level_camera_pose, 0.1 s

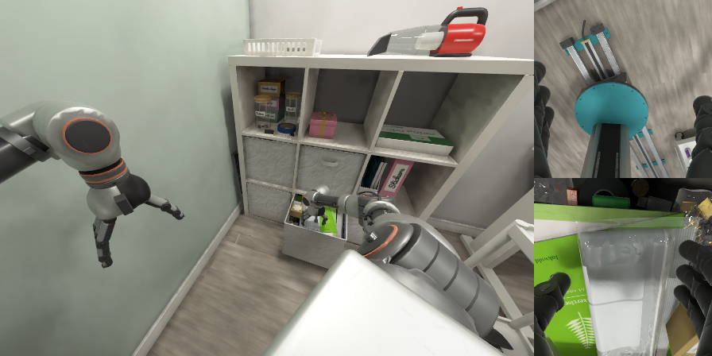R 270 820 687, 1 100 6, -99 0 16, 97, tips 0 -58 145, 23 57 147, 0 57 147, -23 57 147. L -273 331 250, 0 100 0, 73 0 68, 126, tips 0 76 145, 23 -74 147, 0 -74 147, -23 -74 147. Base. Camera 1145, 0 59 81, 100 0 0
R567705422501600506401500516097t500500500i500500500m500500500r500500500 L432583312500600500573500568126t500500500i500500500m500500500r500500500 B500500500

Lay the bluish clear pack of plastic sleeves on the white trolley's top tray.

R567705422501600506401500516098
